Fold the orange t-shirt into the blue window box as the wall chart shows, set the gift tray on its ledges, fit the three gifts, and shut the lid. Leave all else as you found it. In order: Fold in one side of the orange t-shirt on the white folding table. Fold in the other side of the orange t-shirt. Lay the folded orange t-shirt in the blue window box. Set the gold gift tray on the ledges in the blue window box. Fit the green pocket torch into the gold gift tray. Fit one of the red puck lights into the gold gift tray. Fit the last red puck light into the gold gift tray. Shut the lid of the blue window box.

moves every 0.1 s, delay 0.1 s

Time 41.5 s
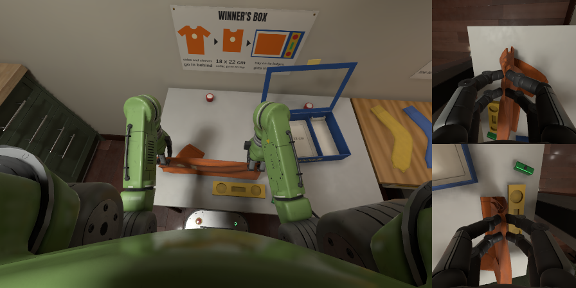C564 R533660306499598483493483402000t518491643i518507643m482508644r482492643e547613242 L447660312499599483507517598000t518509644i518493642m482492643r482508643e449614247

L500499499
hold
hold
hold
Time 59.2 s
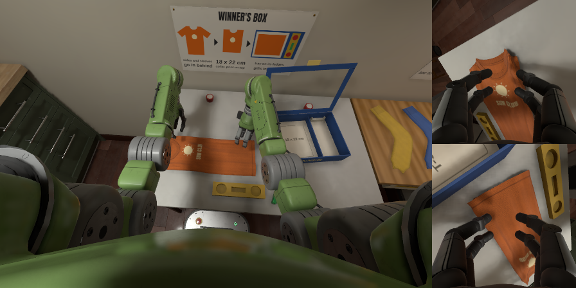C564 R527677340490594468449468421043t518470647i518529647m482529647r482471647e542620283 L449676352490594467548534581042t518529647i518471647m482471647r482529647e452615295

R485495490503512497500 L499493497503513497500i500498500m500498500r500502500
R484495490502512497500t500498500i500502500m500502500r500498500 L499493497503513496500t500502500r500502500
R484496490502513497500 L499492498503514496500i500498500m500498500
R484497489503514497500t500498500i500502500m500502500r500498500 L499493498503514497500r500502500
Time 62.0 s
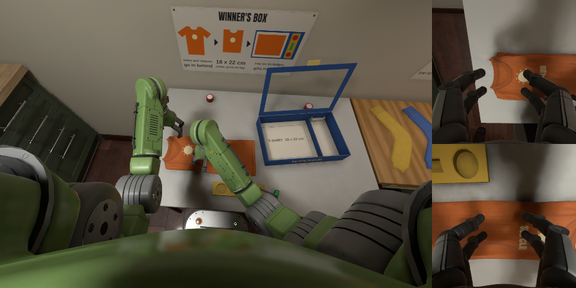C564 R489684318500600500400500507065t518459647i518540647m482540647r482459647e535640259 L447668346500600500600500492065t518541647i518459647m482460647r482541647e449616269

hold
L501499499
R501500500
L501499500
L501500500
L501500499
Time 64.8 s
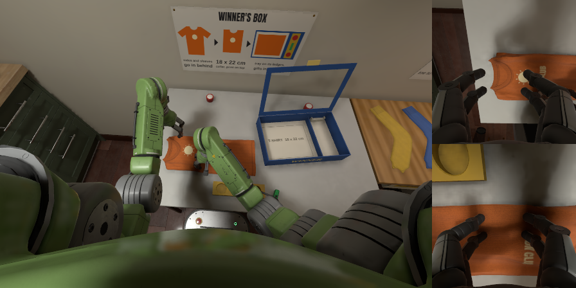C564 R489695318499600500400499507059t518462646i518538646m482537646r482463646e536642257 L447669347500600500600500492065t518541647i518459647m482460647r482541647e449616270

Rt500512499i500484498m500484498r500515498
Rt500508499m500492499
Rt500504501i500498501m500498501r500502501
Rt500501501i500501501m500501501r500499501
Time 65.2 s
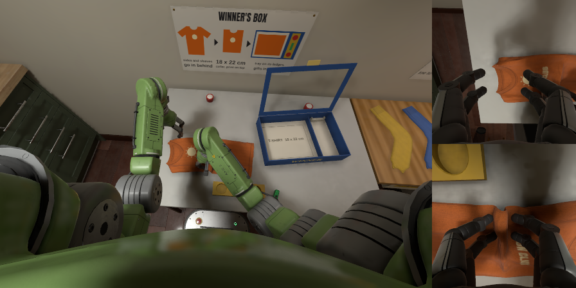C564 R490695318500600500400500507027t518476644i518520643m482519644r482480644e536642257 L447669346500600500600500492065t518541647i518459647m482460647r482541647e449616270

Rt500496501i500507502m500507502r500494502
Rt500491501i500513502m500513502r500488502
Rt500489501i500514502m500514502r500487502
Rt500489501i500514502m500513501r500487501
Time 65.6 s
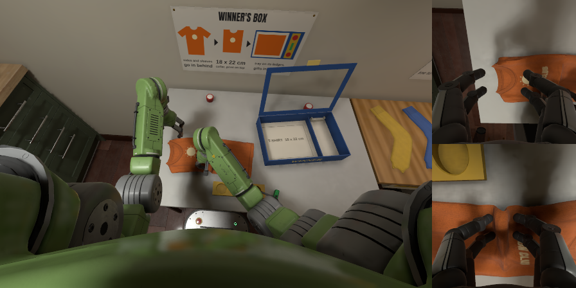C564 R489695318500600500400500507044t518469646i518529645m482529646r482470646e536641257 L447669346500600500600500492065t518541647i518459647m482460647r482541647e449616270

Rt500492501i500511502m500511501r500489501
Rt501494502i500510502m500509502r500491501
Rm500507501
Rt500500501i500500501m500500501r500501500
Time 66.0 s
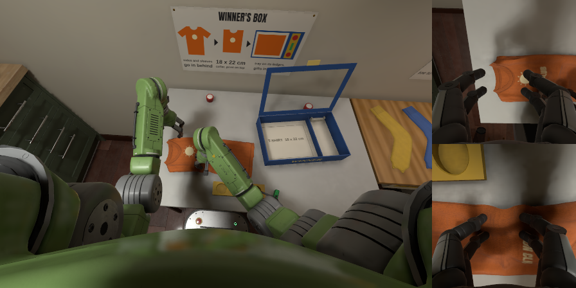C564 R489694318500600500400500507057t519463647i518536647m482537647r482462647e536641257 L447669346500600500600500492065t518541647i518459647m482460647r482541647e449616270

Rt500511498i500483497m500484497r500517497
Rt500523493i500467490m500467490r500533490
Rt500532489i500457482m500457482r500542483
Rt500524492i500470488m500470488r500530488
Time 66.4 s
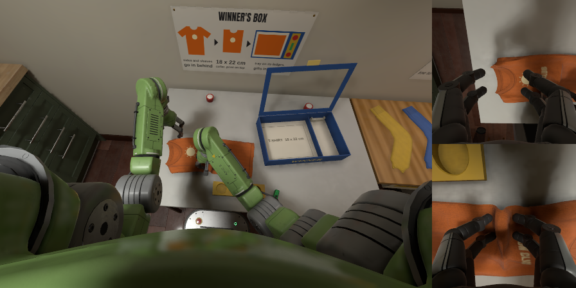C564 R490695318500600500400500507004t519486641i518506638m482509639r482490639e536642257 L447669346500600500600500492065t518541647i518459647m482460647r482541647e449616270

Rt500509499i500490499m500490499r500510499
Rt500503502i500498503m500496502r500504502
Rt500501501i500500502m500498501r500502501
Rt500495502i500508504m500506503r500494503
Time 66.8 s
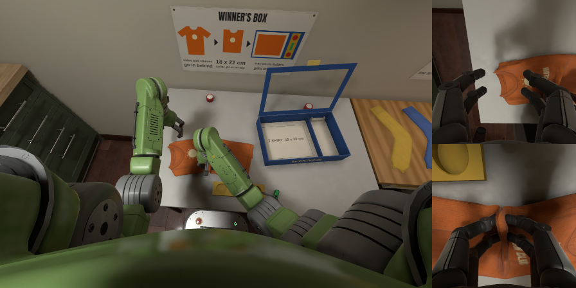C564 R490695318500600500400500507005t519486643i518508642m482510642r482490642e536642257 L447669346500600500600500492065t518541647i518459647m482460647r482541647e449616270

Rt500488503i500517505m500515504r500485504
Rt500486503i500519504m500518504r500483504
Rt500486503i500519503m500517503r500484503
Rt500489502i500516502m500513502r500487502
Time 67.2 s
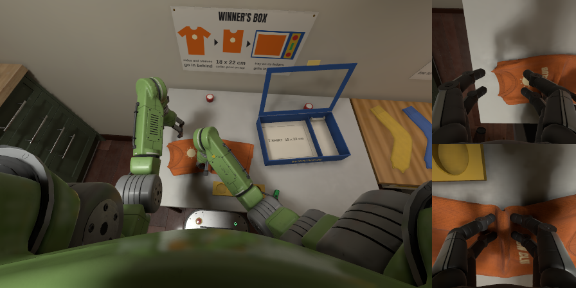C564 R489695318500600500400500507032t519475646i518523645m482525646r482475646e536641257 L447669346500600500600500492065t518541647i518459647m482460647r482541647e449616270

Rt500492502i500513502m500510501r500490501
Ri500510501
Rt500503499i500497500m500495499r500505499
Rt500514496i500480495m500479494r500521494
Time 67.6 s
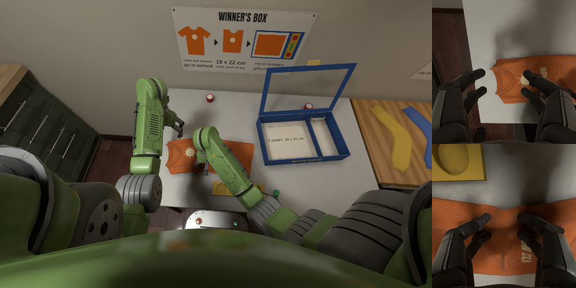C564 R489695318500600500400500507043t519471646i518530646m482530646r482470646e536641257 L447669346500600500600500492065t518541647i518459647m482460647r482541647e449616270

Rt500525491i500464487m500463486r500536486
Rt500529488i500460481m500460481r500540481
Rt500517494i500477491m500478491r500522491
Rt500507499i500491499m500489498r500511498
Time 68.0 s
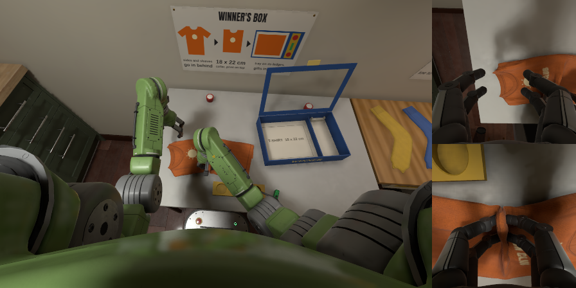C564 R490695317500600500400500507004t519488641i518508640m482509640r482490640e536642257 L447669346500600500600500492065t518541647i518459647m482460647r482541647e449616270

Rt500505500i500493499m500492499r500509499
Rt500498501i500502501m500500501r500500501
Rt500491503i500512504m500511503r500490503
Rt500489504i500515505m500514504r500486504
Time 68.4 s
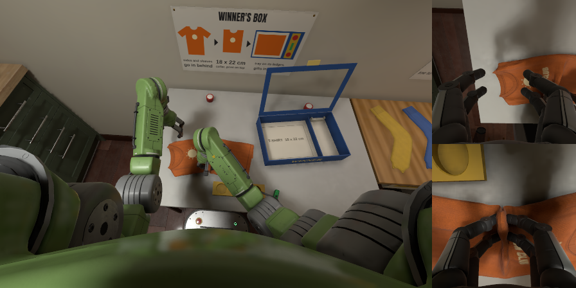C564 R490695318500600500400500507010t519485644i518511643m482512643r482488643e536642257 L447669346500600500600500492065t518541647i518459647m482460647r482541647e449616270

Rt500488504i500516505m500515504r500485504
Rt500489503i500514503m500512503r500488503
Ri500512502m500509501r500491501
Rt499493501
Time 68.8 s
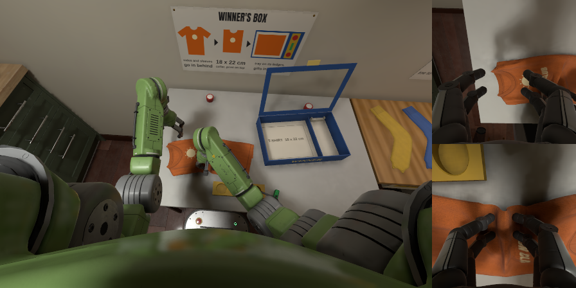C564 R489694318500600500400500507033t519475647i518525646m482526647r482474647e536641257 L447669346500600500600500492065t518541647i518459647m482460647r482541647e449616270

Rt500502499i500498500m500496499r500504499
Rt500511497i500485496m500484496r500516496
Rt500520493i500472490m500471490r500529490
Rt500526488i500464482m500464482r500536482
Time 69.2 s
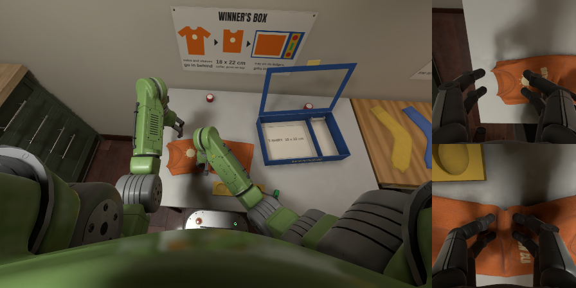C564 R490695318500600500400500507012t519485644i518513643m482514643r482487643e536642257 L447669346500600500600500492065t518541647i518459647m482460647r482541647e449616270

Rt500517494i500477490m500477490r500523490
Rt500508498i500490497m500489496r500511496
Rt500506499i500491498m500491498r500509498
Rt500500501i500499501m500498501r500502501
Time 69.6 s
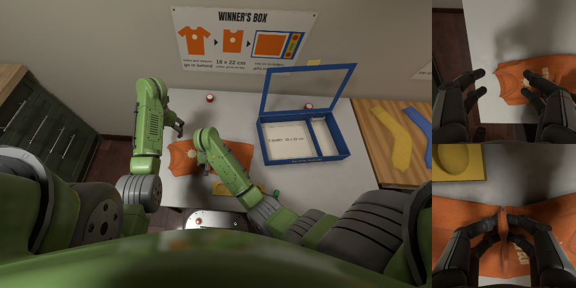C564 R490695318500600500400500507005t519488644i518509643m482510643r482490643e536642257 L447669346500600500600500492065t518541647i518459647m482460647r482541647e449616270

Rt500496502i500506503m500505503r500495503
Rt500494503i500509504m500508503r500492503
Ri500506503m500505502r500495502
Rt500500501i500499501m500498500r500503500
Rt500504499i500492498m500491498r500510498
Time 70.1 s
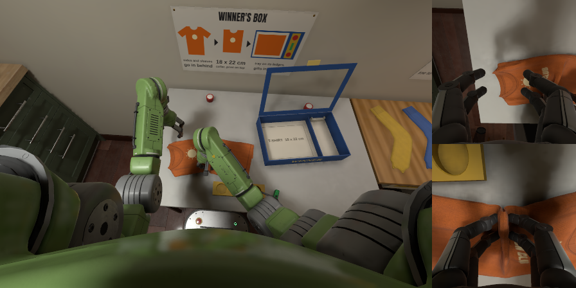C564 R489695318500600500400500507012t519485645i518514645m482515645r482485646e536642257 L447669346500600500600500492065t518541647i518459647m482460647r482541647e449616270

Rt500507498i500489496m500487496r500513496
Rt500508497i500488495m500487495r500513495
Rt500510497i500487495m500486494r500514494
Rt500511495i500484493m500483492r500517492
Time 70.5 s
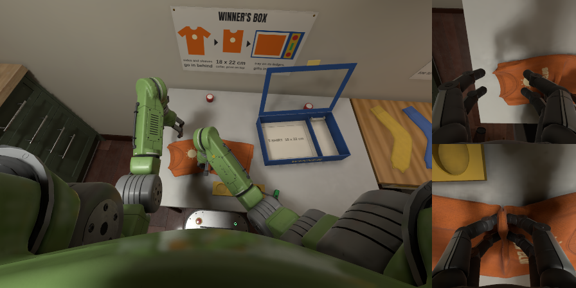C564 R490695318500600500400500507004t519489644i518509644m482509644r482491645e536641257 L447669346500600500600500492065t518541647i518459647m482460647r482541647e449616270

Rt500518491i500475486m500474485r500527485
Rt500522488i500470481m500469481r500531480
Rt500527484i500462474m500462473r500539473
Rt500528483i500461473m500461472r500539471
Ri500461472
Rr500539471
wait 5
R501501498502500502500 L506500499t500495500i500505500m500504500r500495500
R501500498503500503500 L511501498t500491498i500513498m500513498r500487498
R501500498503500505500 L514501498t500498500i500502500m500502500r500498500
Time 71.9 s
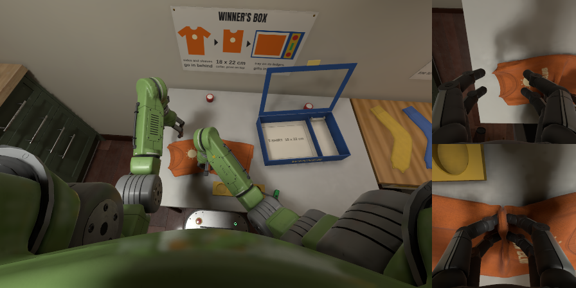C564 R490695318498600502400498507003t519490644i518509644m482509644r482491644e538642255 L449669346500600500600500492061t518538647i518461647m482461647r482539647e449616270

R502500499503500506500 L516501498t500493499i500509499m500509499r500491499
R502499499504499506500 L518501498t500502501i500497501m500497501r500503501
R501499499505499507500 L520501498
R501499499505499508500 L521502498
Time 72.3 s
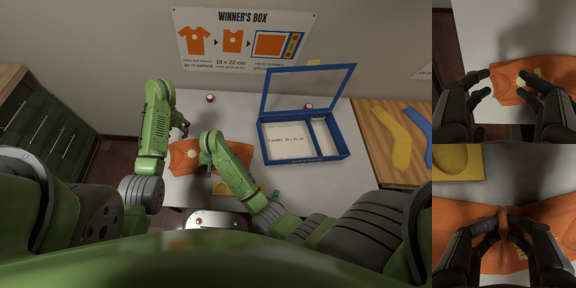C564 R490694318490599507401490505003t519490644i518509644m482509644r482491644e541643251 L456670346500600500600500492050t518534647i518467646m482467646r482533646e451617269

R501498499505499508500 L522502497t500501500
R501498499505499508500m500461471 L523503497
R501498499505500508500 L524503497
R502498498505500507500 L524503497
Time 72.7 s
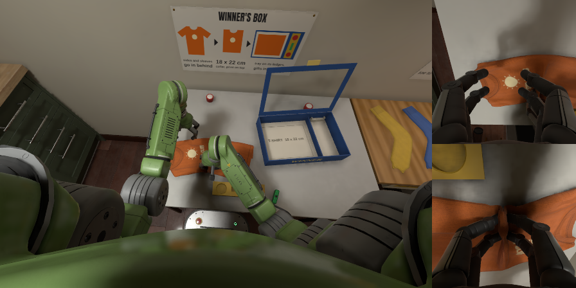C564 R490694318479597513402478503003t519490644i518509644m482509644r482491644e546644245 L466671345500600500600500492055t518536647i518465647m482465647r482535647e453618270

R501498498505499507500 L523504498
R501498499504499507500 L523505498
R501498499504499506500 L522506497
R500499499504500505500r500539472 L520506498
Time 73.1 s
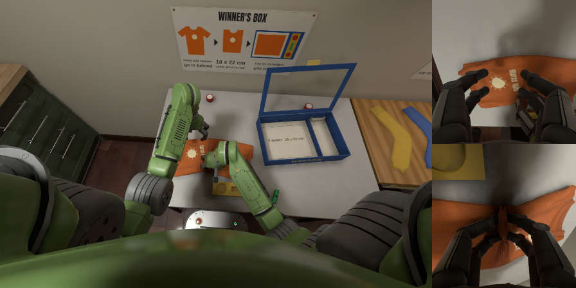C564 R490693317469593519405468501003t519490644i518510644m482509644r482491644e549644239 L476673344500600500600500492055t518536647i518465647m482465647r482536647e455619271

R500499499503500504500 L519507498
R500498499502500503500 L518508498
R500499499 L516510497
L513510498
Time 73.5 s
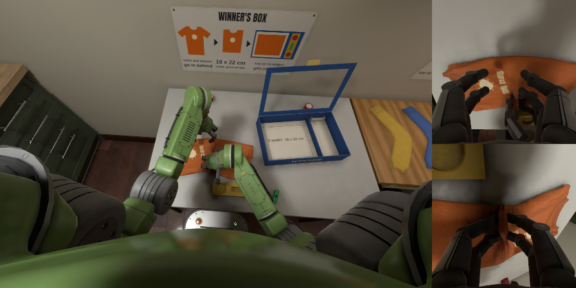C564 R490692318464591522407463499003t519490644i518510645m482510644r482491644e550644237 L484677344500600500600500492055t518536647i518465647m482465647r482536647e458621272

L511511499
L510512498
L508511498
L506512498
